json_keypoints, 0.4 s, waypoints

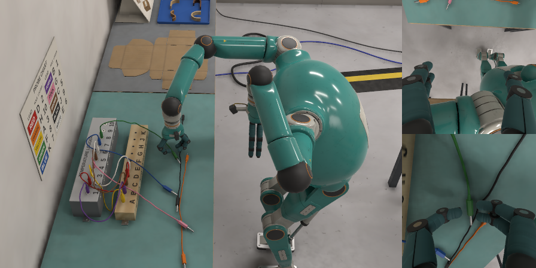R 512 49 26, 0 -1 -100, -88 -47 1, 22, tips 0 -20 129, 12 20 130, -12 19 130. L 224 291 350, 0 0 -100, 0 -100 0, 126, tips 0 75 145, 12 -74 147, -12 -74 147. Base. Camera 347 1452 1449, 3 -73 -69, -100 -4 0
{"right": {"points": [511.9, 49.6, 146.4, 530.3, 58.5, 26.3, 493.1, 38.5, 26.5], "thumb": [0.0, -20.0, 129.3], "index": [11.5, 19.6, 130.4], "middle": [-11.5, 19.1, 130.5]}, "left": {"points": [224.4, 291.3, 469.8, 224.0, 217.7, 350.1, 223.9, 363.8, 349.4], "thumb": [0.0, 75.1, 145.4], "index": [11.5, -74.1, 146.5], "middle": [-11.5, -74.1, 146.5]}, "base": [0.0, 0.0, 0.000]}

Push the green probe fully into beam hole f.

{"right": {"points": [511.7, 48.4, 121.8, 530.7, 58.5, 1.8, 493.2, 38.1, 1.8], "index": [11.5, 20.0, 130.8], "middle": [-11.5, 19.7, 130.2]}, "left": {"points": [224.3, 291.4, 469.6, 223.9, 217.7, 350.0, 223.9, 363.8, 349.2]}, "base": [0.0, 0.1, 0.000]}
